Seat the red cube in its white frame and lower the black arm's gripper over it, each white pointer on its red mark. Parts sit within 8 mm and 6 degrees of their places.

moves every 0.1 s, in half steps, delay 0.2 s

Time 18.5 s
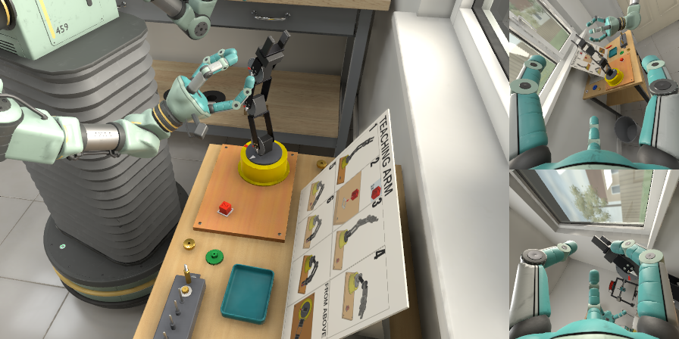C543 R491595429581448526523570568058t500463647i532518647m468518647e400588373 L477591536518518403403520486142t500582647i571459647m429459647e445647592

R498498499
hold
hold
hold
R508498506
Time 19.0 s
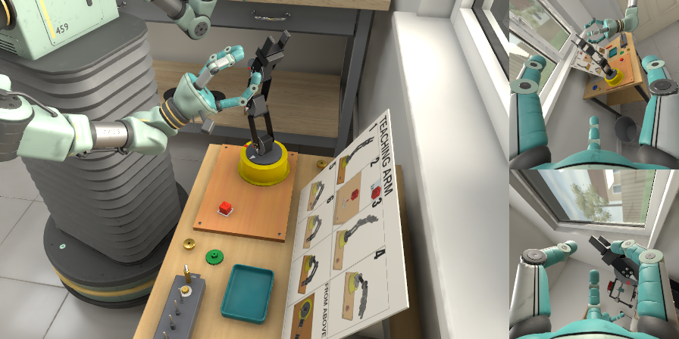C543 R492596430581447526524569568058t500463647i532518647m468518647e401588374 L477591536518518403403520486142t500582647i571459647m429459647e445647592

R518498514500498500500
R533498524
R539498529498498499500e542500531
R535498527
R526496520t500504500i497498500m504498500
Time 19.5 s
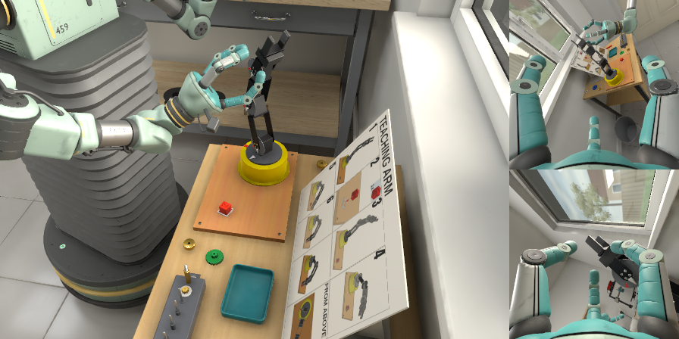C543 R496596433581447526523570568058t500463647i532518647m468518647e406589377 L477591536518518403403520486142t500582647i571459647m429459647e445647592

R512498511t500512500i490494500m511494500
R504498505t500512500i490494500
Rt500503500i499499500m502499500
Rt500503498i493497497m507496496
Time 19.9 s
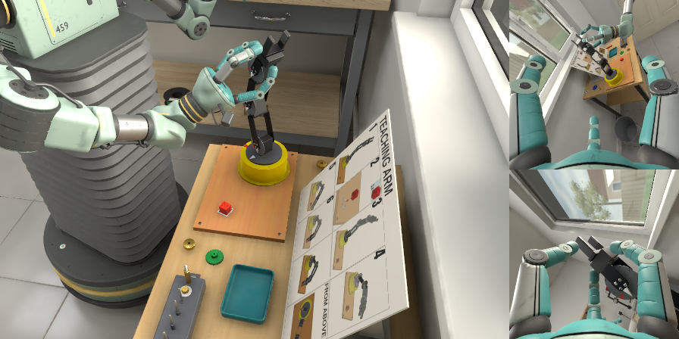C543 R501596436580447527523570568045t500470647i527515647m474515647e409589380 L477591536518518403403520486142t500582647i571459647m429459647e444647592

Rt500509495i484491492m517491491
Rt500518491i475486486m526485485
R496496498500500500500t500516493i474486486m527486486
Rt500509496i475489487
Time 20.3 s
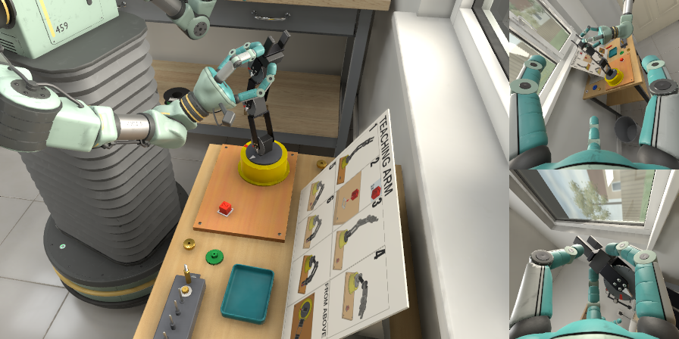C543 R501596437581447527523570568037t500476645i525513646m475513646e409589380 L477591536518518403403520486142t500582647i571459647m429459647e444647592

Rt500506498i475490487
Ri474490487m526489486
Rt500504499m527489486
R497494494
R502496488505502503500t500504498
R510498476513504509500
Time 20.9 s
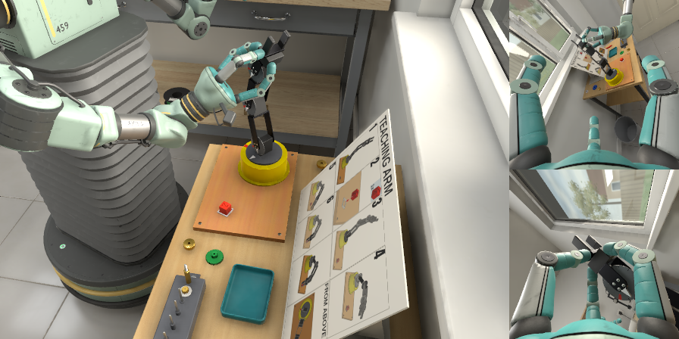C543 R501596437581448527523570568028t500486641i524510645m476510645e410589380 L477591536518518403403520486142t500582647i571459647m429459647e444647592

R519502458525510517500
R525508443534516525500i473491486m527490485
R522514432543528527500e491520495
R511520427547538527500t500503499e490532497
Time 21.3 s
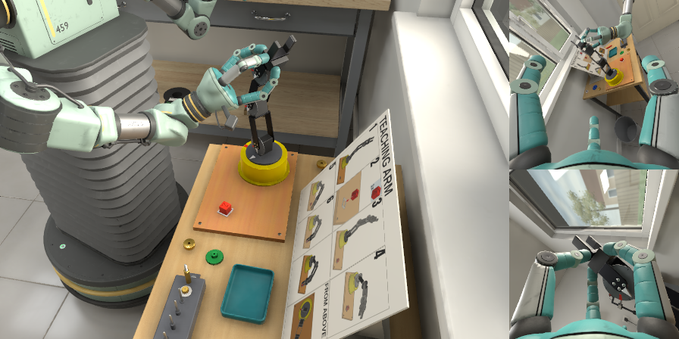C543 R505597432586452518520563575028t500486640i524510645m476510645e409591380 L477591536518518403403520486142t500582647i571459647m429459647e444647592

R496524430547546522500e494546503
R484526435546550520500m528490485
R470528441544552516500i472492486
R460530447544554511500
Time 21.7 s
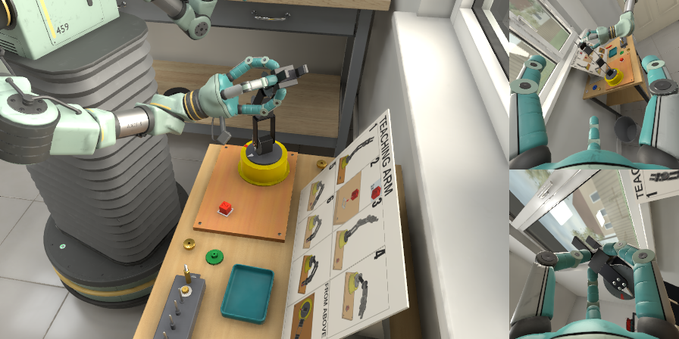C543 R507601421592463489529548583028t500486641i524510645m477511645e407595379 L477591536518518403403520486142t500582647i571459647m429459647e445647592

R451532456543554509500
R443534462543554504500i472493486
R436536471543554500500e502612566
R431538477543556495500
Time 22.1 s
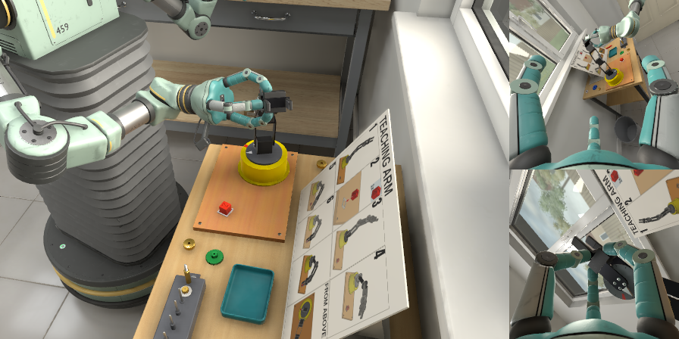C543 R499608410583479448556527579028t500486641i524510645m477511645e406614386 L477591536518518403403520486142t500582647i571459647m429459647e445647592

R426540486544556494500i471493485
R423544492546554490500m528490485
R420548497547552484500
R423554501549548480500
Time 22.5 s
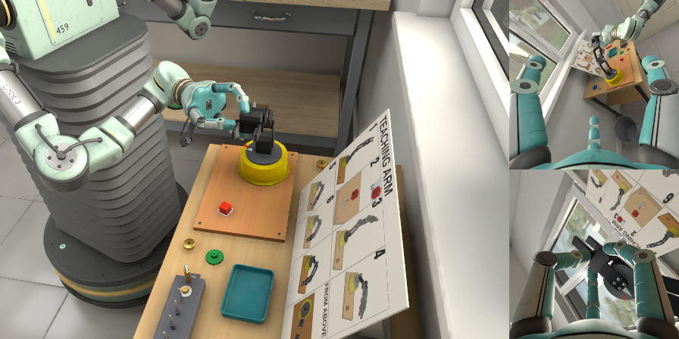C543 R488614406564493424577509564028t500486641i524510645m476511645e406630396 L477591536518518403403520486142t500582647i571459647m429459647e445647592

R433562499552540473500t500502499i471494485
R446568495557528469500e471562582
R461574489559516465500e463548553
R474574484562506463500e457538530
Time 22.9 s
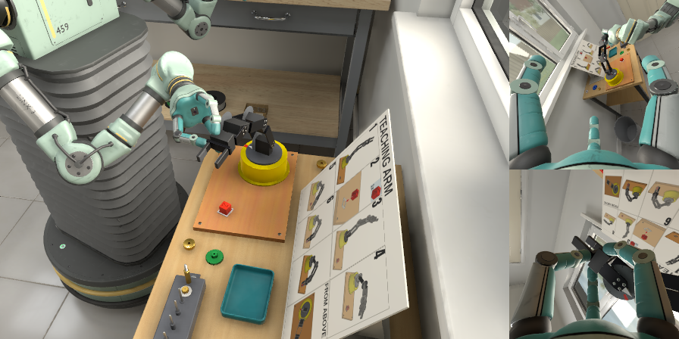C543 R475627405540515410591479537028t500486640i524510645m476510645e402650420 L477591536518518403403520486142t500582647i571459647m429459647e445647592

R485574485561502462500t500502500e455534517
R493570492561500462500m529491485e456528511
R496566498558500462500i470494485
R499560502555500463500
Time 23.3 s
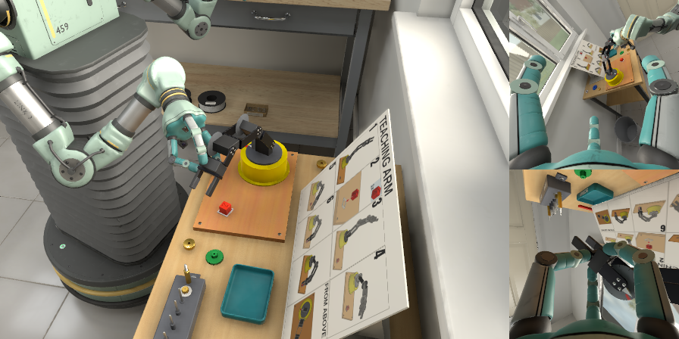C543 R472639403542535417585452523028t500485641i524510645m476510645e396655424 L477591536518518403403520486142t500582647i571459647m429459647e445647592

R502554505552500464500
R503548508549498467500
R504540509544498471500t500502500m529491484e465514493
R503532508538498475500e471510491
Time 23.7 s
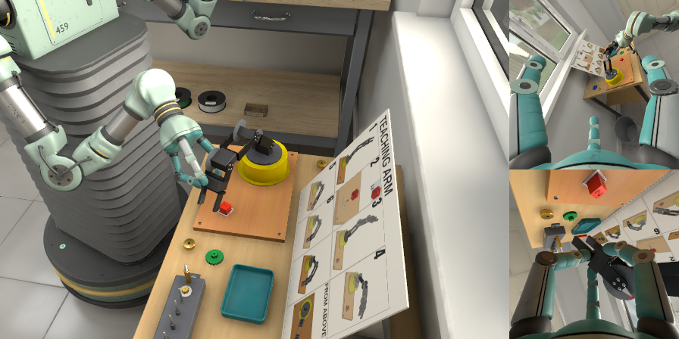C543 R472650404551551431572431503028t500485641i524510645m476511645e388660426 L477591536518518403403520486142t500582647i571459647m429459647e445647592

R503522508530500482500t500501500e479506493
R502514505520500488500e485504494
R501506503511500492500e493502496
hold
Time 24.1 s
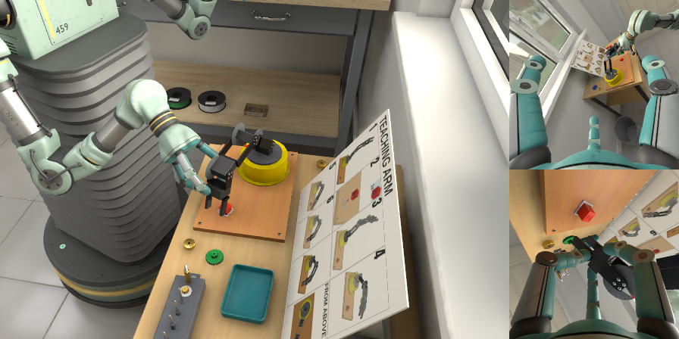C543 R473656406559558444562423486028t500485641i524510645m476510645e383662425 L477591536518518403403520486142t500582647i571459647m429459647e445647592

Rm530491484
Ri469495484
hold
Rt500501500
R499500502504500497500
R500506504507500495500
R503512508514500489500
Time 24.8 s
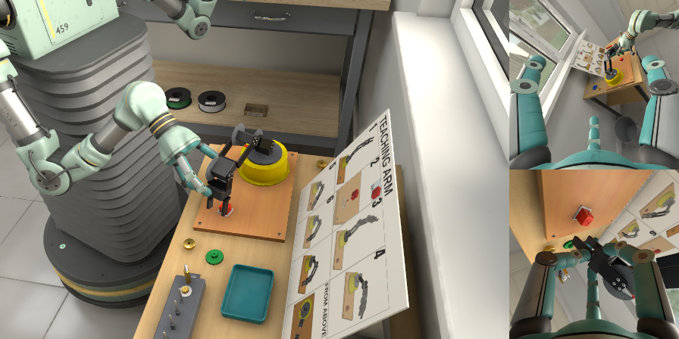C543 R474657406560558445561422484028t500485641i524510645m476510645e382662425 L477591536518518403403520486142t500582647i571459647m429459647e445647592

R504518509521498486500
R505520512524500483500
R505520512524500483500
R505516512521500486500t500500501
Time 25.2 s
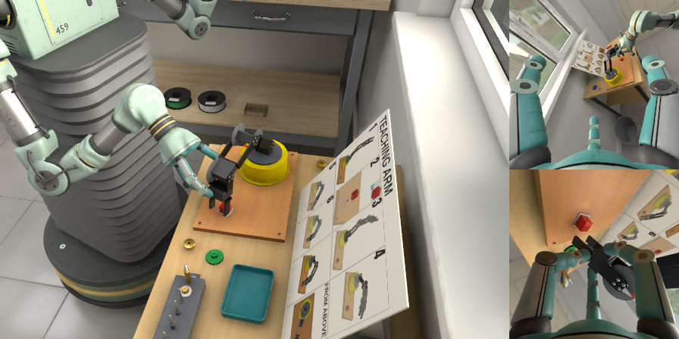C543 R474659408563559450558421479028t500485641i524510645m476510645e380663425 L477591536518518403403520486142t500582647i571459647m429459647e445647592

R503510508514500489500
hold
hold
hold
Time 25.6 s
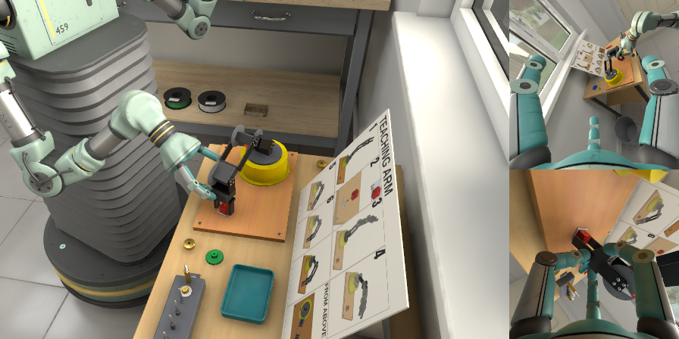C543 R476662410568560458551420468029t500485642i524510645m476510645e377664426 L477591536518518403403520486142t500582647i571459647m429459647e445647592

Ri476492488m524493488
R497498501i491499497m509498497
Rt500499500i500501500m499500500
R495498502t500498500i502501500m498501500
R487496507t500496501i502502500m498501500
R472492515t500495501i503502500m498502500e482506504
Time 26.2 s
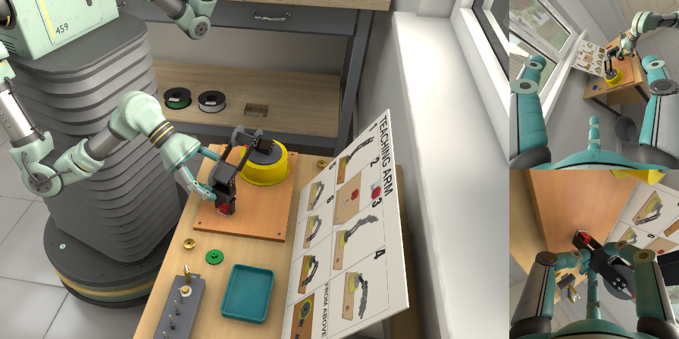C543 R476663410568560458551420467032t500484641i526511645m474511646e377664426 L477591536518518403403520486142t500582647i571459647m429459647e445647592

R451476529t500482503i510508500m490508500
R436462537t500475504i514511501m485511501
R448466531t500478503m488509501e485506503
R471478517t500487502e494490456
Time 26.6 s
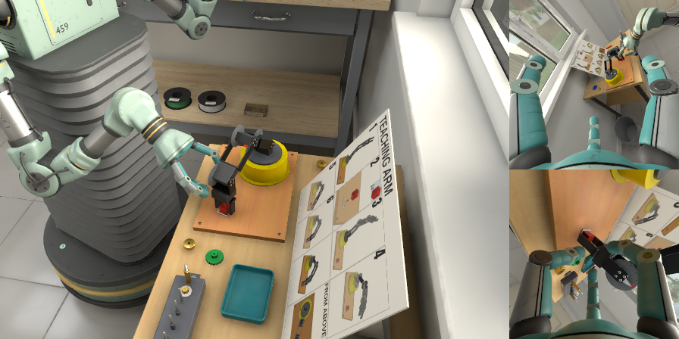C543 R469660414568560458550420468057t500467645i534517646m466518646e373666429 L477591536518518403403520486142t500582647i571459647m429459647e445647592

R490492502500500500500t500494501e503474416
Re507466409
R496496500t500496500i502502500m498502500e510466415
R475468514t500489500i509506500m491506500e515482463
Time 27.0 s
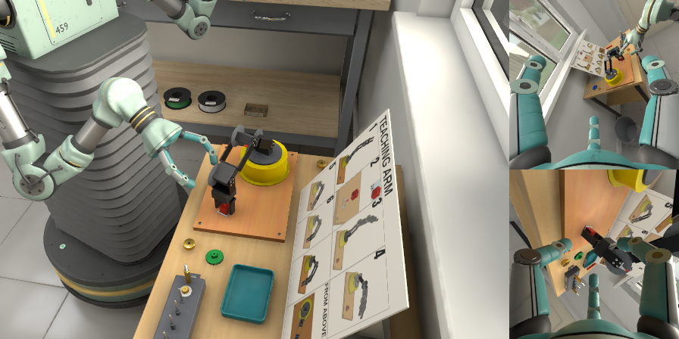C543 R466657416568560458550420468077t500454647i541523646m459523647e373663419 L477591536518518403403520486142t500582647i571459647m429459647e445647592

R454436528t500489500i509506500m491506500e521504524
R443420536e527520570
R448424531e530522585
R459444522e528514571
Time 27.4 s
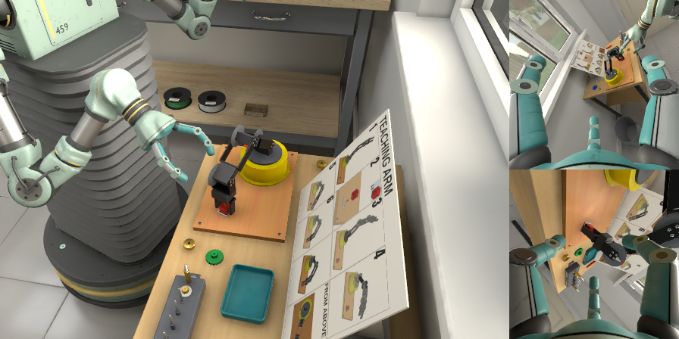C543 R461651419569560458550420468095t500444647i548528647m452528647e375661415 L477591536518518403403520486142t500582647i571459647m429459647e445647592

R473462513e523508548
R484480505
R492490503
hold
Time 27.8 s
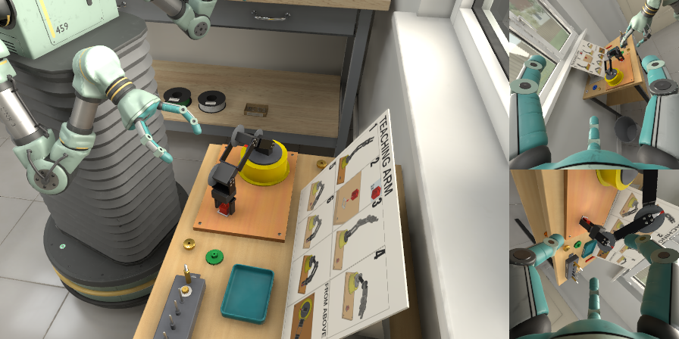C543 R454642423569560458550420468099t500442647i550529646m450529647e379664428 L477591536518518403403520486142t500582647i571459647m429459647e445647592

hold
hold
hold
hold
